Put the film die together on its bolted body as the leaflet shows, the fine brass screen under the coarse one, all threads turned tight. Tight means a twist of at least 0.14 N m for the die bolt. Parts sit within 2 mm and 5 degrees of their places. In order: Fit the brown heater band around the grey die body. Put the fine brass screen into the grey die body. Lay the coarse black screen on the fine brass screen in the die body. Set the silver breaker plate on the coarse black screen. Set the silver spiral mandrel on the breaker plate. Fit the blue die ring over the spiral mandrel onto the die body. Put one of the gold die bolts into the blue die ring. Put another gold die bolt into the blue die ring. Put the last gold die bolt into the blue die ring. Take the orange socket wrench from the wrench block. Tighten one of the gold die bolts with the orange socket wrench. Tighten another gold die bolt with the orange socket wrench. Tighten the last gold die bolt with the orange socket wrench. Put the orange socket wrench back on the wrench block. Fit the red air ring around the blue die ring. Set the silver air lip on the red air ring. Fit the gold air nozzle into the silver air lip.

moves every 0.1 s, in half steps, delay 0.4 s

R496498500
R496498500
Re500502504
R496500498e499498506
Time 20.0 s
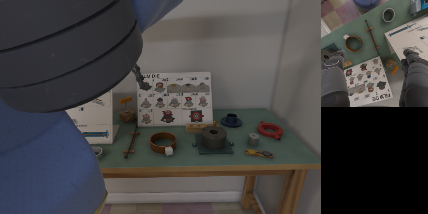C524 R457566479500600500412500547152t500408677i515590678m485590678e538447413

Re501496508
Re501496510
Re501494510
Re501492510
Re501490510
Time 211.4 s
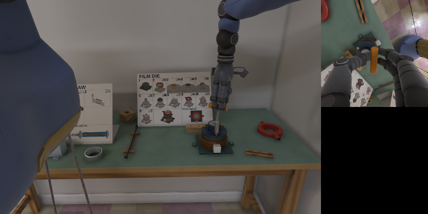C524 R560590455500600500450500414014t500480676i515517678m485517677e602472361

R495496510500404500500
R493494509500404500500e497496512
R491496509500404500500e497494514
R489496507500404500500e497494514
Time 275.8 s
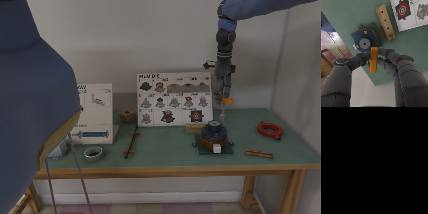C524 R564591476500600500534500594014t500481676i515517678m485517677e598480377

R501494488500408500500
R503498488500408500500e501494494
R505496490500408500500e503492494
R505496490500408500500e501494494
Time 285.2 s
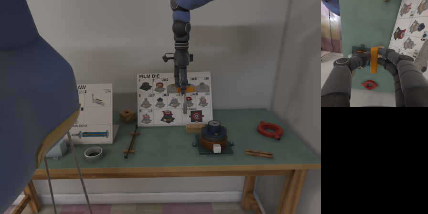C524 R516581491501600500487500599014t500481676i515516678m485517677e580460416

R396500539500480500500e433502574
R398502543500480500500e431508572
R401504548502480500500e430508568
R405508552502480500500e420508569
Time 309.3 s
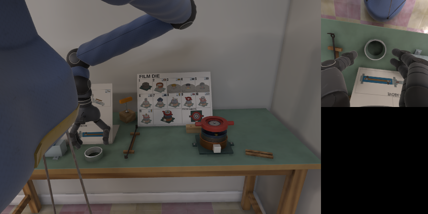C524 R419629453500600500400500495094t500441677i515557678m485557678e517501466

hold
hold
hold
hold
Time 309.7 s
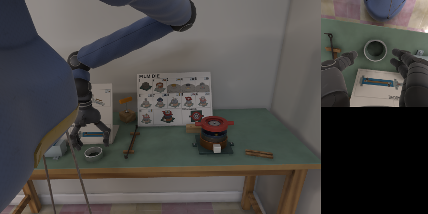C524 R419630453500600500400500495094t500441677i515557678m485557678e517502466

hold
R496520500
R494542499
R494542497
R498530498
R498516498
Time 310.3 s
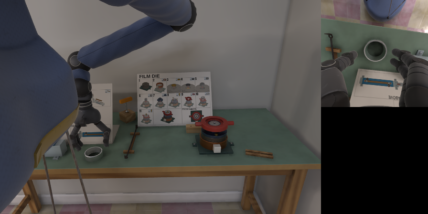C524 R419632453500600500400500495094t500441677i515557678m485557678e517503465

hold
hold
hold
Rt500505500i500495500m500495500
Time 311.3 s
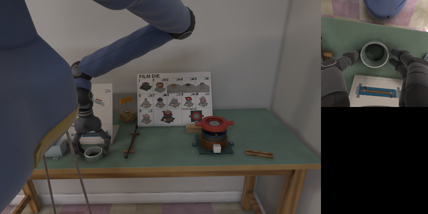C524 R419639453500600500400500495085t500445677i515553678m485553678e516509464

Rt500504500i500495500m500495500
Rt500505500i500495500m500495500
Rt500500499i500500499m500495500
Rt500501500i500499500m500499500
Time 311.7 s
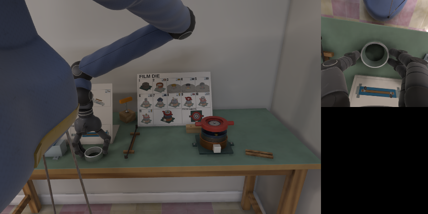C524 R419639453500600500400500495076t500449677i515548678m485548678e516509464

Rt500505499i500496499m500497499
Rt500509499i500494499m500496499
hold
Ri500494500m500495500
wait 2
R498472498
R500446498e511460507
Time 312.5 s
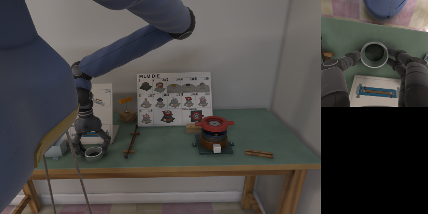C524 R419639453500600500400500495071t500451676i515545678m485544678e516509464

R508420501e522442506
R516406501e532434501
R534402503e547426492
R552408503e564424481
R572422506e581434465
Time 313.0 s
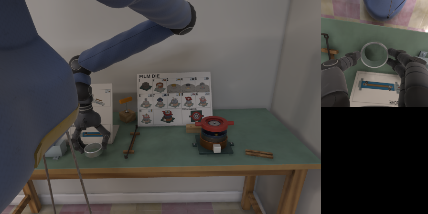C524 R420629453500600500400500495071t500451676i515545678m485544678e518502465

R586440507e597448450
R596460508498502500500e604460437
R602476509e603470429
R603486511e597478424
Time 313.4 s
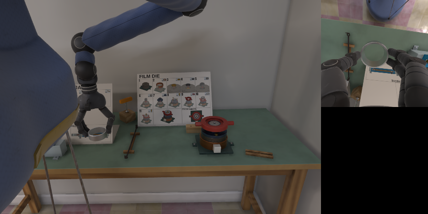C524 R431610454500600501400500495071t500451676i515545678m485544678e531486462

R606494509e591484420
R606494509e592486414
R604494509e584486413
R604494509e576488412
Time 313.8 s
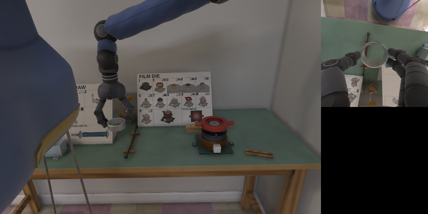C524 R454604457500600500400500495071t500451676i515545678m485544678e553479447

R606496509e572490410
R605494511e566488411
R605496511e560492413
R604494509e554494414
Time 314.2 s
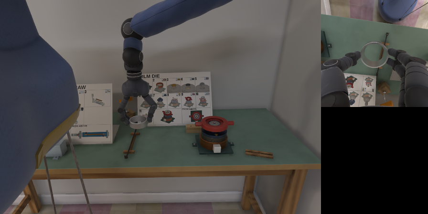C524 R478603459500600500400500495071t500451676i515545678m485544678e571475429

R606494509e547494418
R606494509e541494421
R606496509e537496423
R605494511e532496429
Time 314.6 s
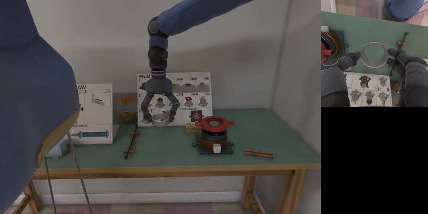C524 R502603462500600500400500495071t500451676i515545678m485544678e584473410

R604496509500502498500e528496434
R604496509e523498442
R602498509e518502449
R589498510e516500459
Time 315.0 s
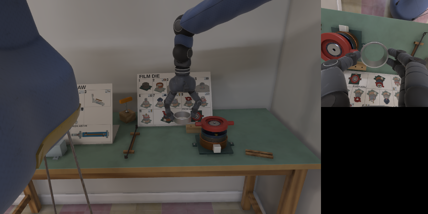C524 R526602465500600500400500495071t500451676i515545678m485544678e593472394

R576504507e511504471
R552508505e507506485
R530512501e503506494
R512506501e502502500
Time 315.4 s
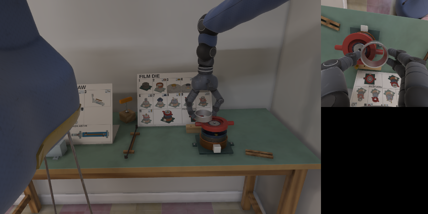C524 R548603468500600500400500496071t500451676i515545678m485544678e597472383

R500500500
hold
hold
hold
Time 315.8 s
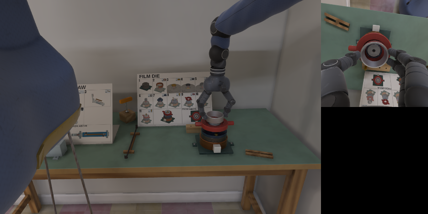C524 R557606469500600500400500496071t500451676i515545678m485544678e597472381

hold
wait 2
R496494500
hold
hold
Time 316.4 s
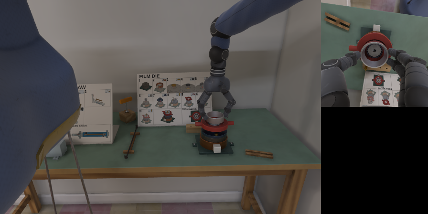C524 R556606469500600500400500496071t500451676i515545678m485544678e597472381

hold
R498498498
R498504496
R496506496
R496506498
R498506498
R498506498
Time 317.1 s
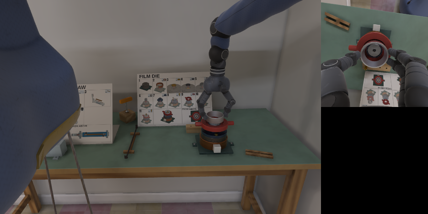C524 R556606469500600500400500496071t500451676i515545678m485544678e597472381

R498506498
R498506498
R498506498
R498506498
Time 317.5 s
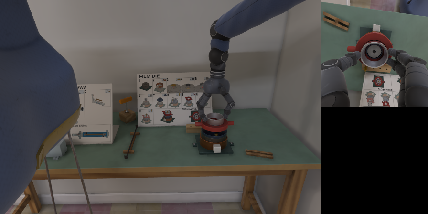C524 R556608469500600500400500496071t500451676i515545678m485544678e597473381

R498496498
hold
hold
hold
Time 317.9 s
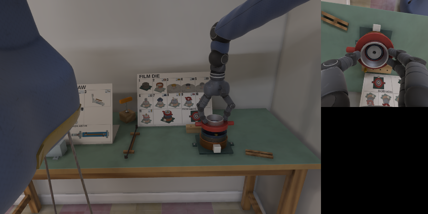C524 R556610469500600500400500496071t500452676i515545678m485544678e597474382

hold
hold
Rt500505500i500495499m500496499
Rt500502500i500498500m500499500
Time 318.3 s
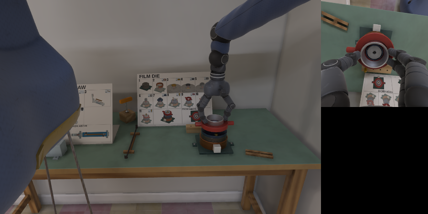C524 R556610469500600500400500496071t500452676i515545678m485544678e597474382

Rt500499500i500501500m500501500
Rt500498500i500502500m500502500
Rt500497500i500504500m500504500
Rt500496500i500505500m500505500
Rt500495500i500507500m500507500
Rt500497500i500505500
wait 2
R496494498
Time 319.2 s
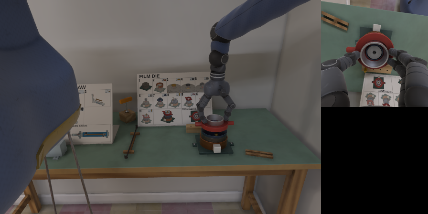C524 R556610469500600500400500496079t500447677i515549678m485549678e597474382

R496482498
R498468498
R498466498
R496472500
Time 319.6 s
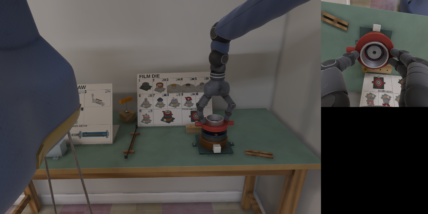C524 R556610469500600500400500496085t500445677i515553678m485553678e597474382

R496484500
hold
hold
R502486518t500504500i500496500m500496500
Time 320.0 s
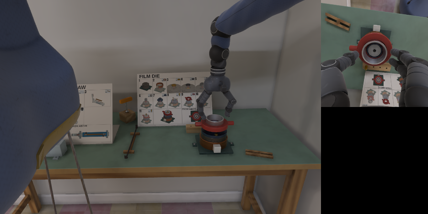C524 R556604469500600500400500496085t500445677i515553678m485553678e598472380

R508478541t500512500i500488500m500488500
R516480570t500512500m500488500e483492553
R522490588t500512500i500488500m500488500e478492568
R523500600t500512500i500488500m500488500e471498582
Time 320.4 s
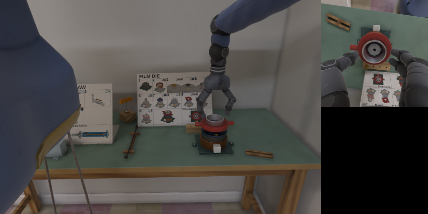C524 R557602470500600500400500496084t500446677i515553678m485553678e597472381

R524514598t500512500i500488500m500488500e464510585
R521542582t500512500i500488500m500488500e465526579
R517566560t500511500i500488500m500488500e468540567
R509576535t500503499i500497499m500497499e474544550
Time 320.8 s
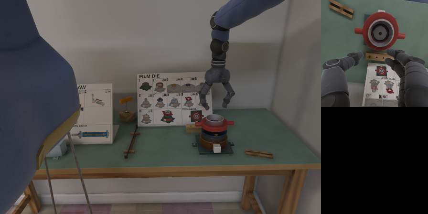C524 R561600486500600500400500496059t500459677i515540678m485540678e594470390

R503572514t500503500i500497500m500497500e479540530
R500556502t500502500i500498500m500498500e486534519
R498540496t500505499i500495499m500496499e491522511
R497522494t500501500i500499500m500499500e495520508
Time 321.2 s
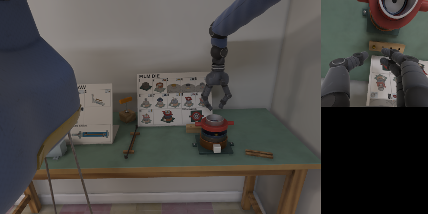C524 R565612503500600499400500496030t500473677i515526678m485526678e586474407

Rt500503499i500497499m500497499
Rt500500501i500500501m500499501
Rt500501500i500499500m500499500
R498500498t500504499i500496499m500497499
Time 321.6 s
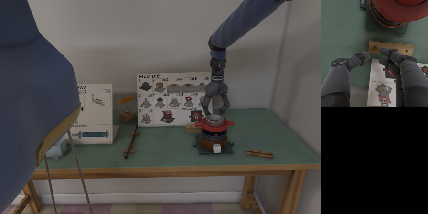C524 R565624504500600499400500496024t500476676i515523678m485523677e583481412

R498516498t500499500i500499500m500501500
R498530498i500501501m500501501
R498532496i500502501
R500524498
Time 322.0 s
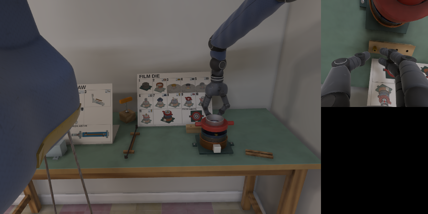C524 R565624504500600500400500496022t500477676i515522678m485522678e583481412

R498510498
hold
hold
hold
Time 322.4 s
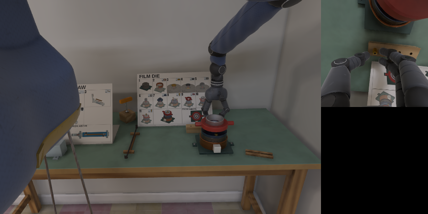C524 R566631504500600500400500496024t500476676i515522678m485523678e582485414

R498498498t500503501i500495500m500495500
Rt500504501m500494500
Rt500505500i500494500m500494500
Rt500506500i500494500m500494500
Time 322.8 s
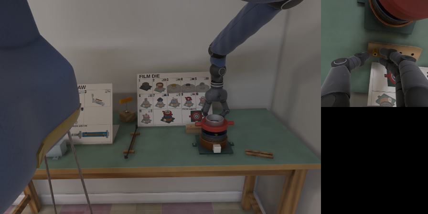C524 R565631504500600500400500496024t500476676i515522678m485523679e582485414

Rt500506500i500494500m500494500
Rt500505500i500494500m500494500
Rt500500499i500499499m500494499
Rt500502499i500497499m500497499
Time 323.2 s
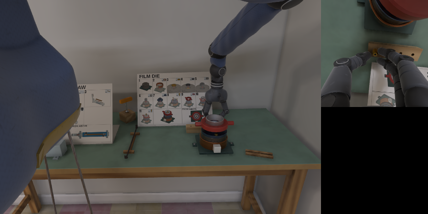C524 R565631504500600500400500496014t500480677i515517678m485517679e582485414

Rt500505498i500495498m500498499
Rt500509497i500493497m500497498
Ri500492497m500496498
Ri500491497
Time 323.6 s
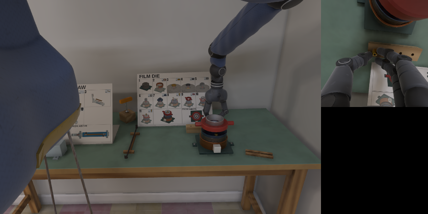C524 R565631504500600500400500496007t500483677i515515679m485510678e582485414

hold
hold
R498488500
R498480500
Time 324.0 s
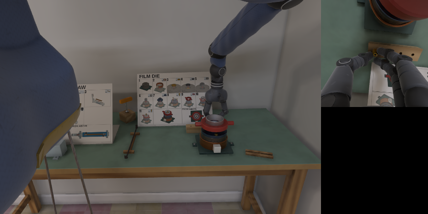C524 R565631504500600500400500496003t500486676i515515679m485506676e582485414

R496474498
R496472498
R498470498
R498466498
R498458498e502482496
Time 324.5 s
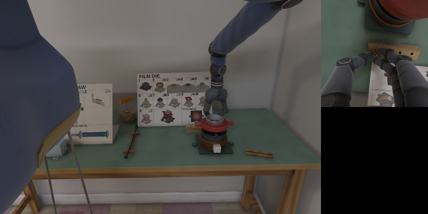C524 R565629504500600500400500496002t500486676i515515679m485506676e582484413

R496448498e502474496
R495428492e509470487
R492414479
R487412461
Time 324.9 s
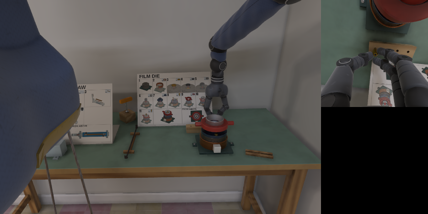C524 R566623504500600500400500496002t500486676i515515679m485506676e584480411

R483416446e524466450
R478438428e529474438
R473458413e530488430
R472478407498500502500e526498432
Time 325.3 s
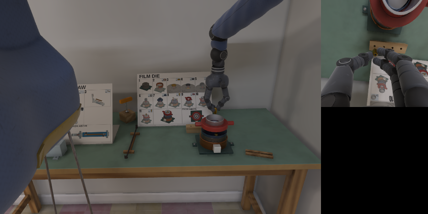C524 R565607501501600501400501496002t500486676i515515679m485506676e588472403

R472490409e524502434
R478510428
R484528452
R492534477
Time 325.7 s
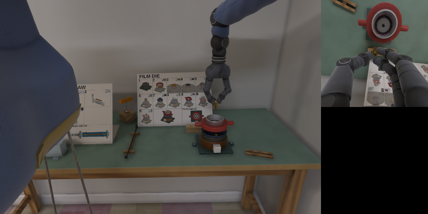C524 R560596484501600501400501496002t500486676i515515679m485506676e595468388

R495530492
R496516498t500505498i500490496
hold
hold
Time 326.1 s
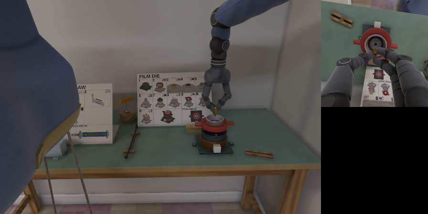C524 R557600471500600500400500496002t500486676i515515679m485506676e597471381

hold
R498498498
R498500498
R496504496
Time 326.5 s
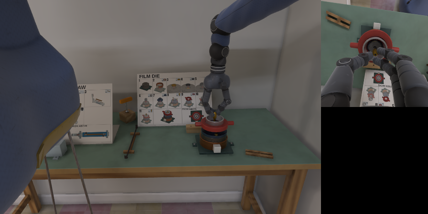C524 R557603471500600500400500496002t500486676i515515679m485506676e597472381

R496504496
R498504496
R498502498
R498502498
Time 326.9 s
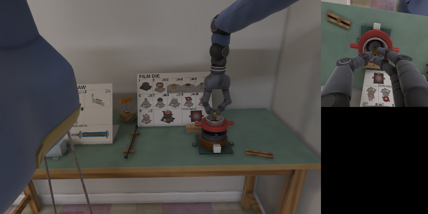C524 R557603471500600500400500496002t500486676i515515679m485506676e597472381

R496504498
R496504498
R498504498
R498504498
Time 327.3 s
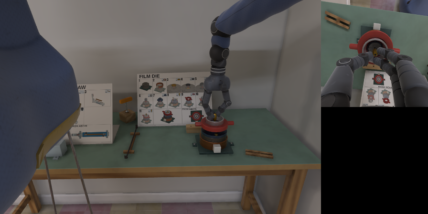C524 R557605470500600500400500496002t500486676i515515679m485506676e597473381

R498504498
R498504500
hold
hold
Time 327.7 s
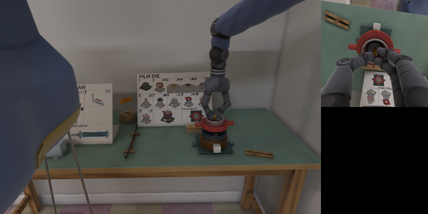C524 R557607470500600500400500496002t500486676i515515679m485506676e597473382

R496496498
hold
Rt500497500i500503500
Rt500496500
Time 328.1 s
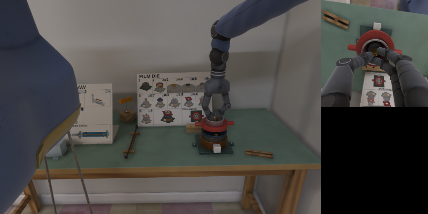C524 R557608470500600500400500496002t500486676i515515679m485506676e597474382

hold
Ri500502500
Ri500501500
hold
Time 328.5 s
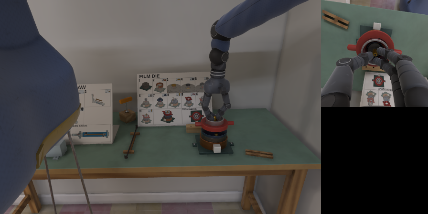C524 R557608470500600500400500496005t500484676i515517679m485506676e597474382

Ri500500499
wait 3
R498480498
R498462498
R498460498
R496470498e502486496
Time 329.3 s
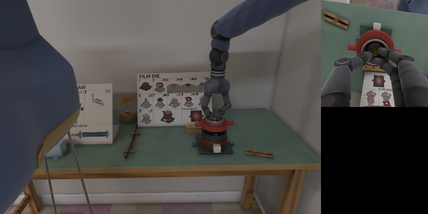C524 R557608470500600500400500496008t500482676i515518678m485506676e597474382

R496482500
hold
hold
R498472498t500497500i500502500m500514502
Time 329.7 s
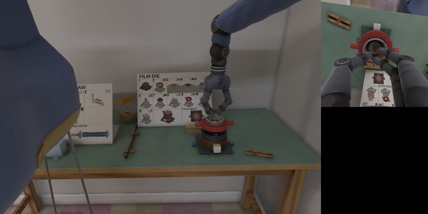C524 R557602470500600500400500496008t500482676i515518678m485506676e598471380

R497444494t500488500i500510500m500523502
R496422480t500480500i500518500m500523501
R495412463t500475500i500525500m500525501
R495412445m500521500
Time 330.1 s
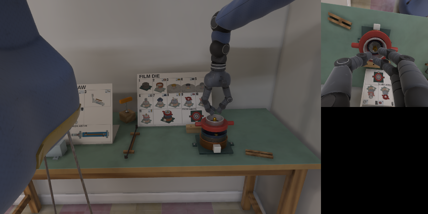C524 R557600470500600500400500496008t500482676i515518678m485506676e598470379

R496420431e512488431
R496434431m500508500e512492431
R495448437
R496462451
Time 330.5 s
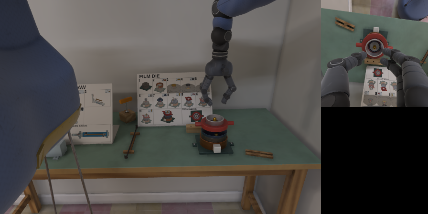C524 R557583465500600501400500496054t500459677i515538678m485534678e600467368

R497472468
R497484484
hold
hold
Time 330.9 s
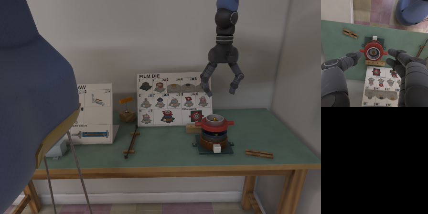C524 R556570451500600501400500496069t500453676i515545678m485545678e603466355

hold
hold
R496496496
R496496496
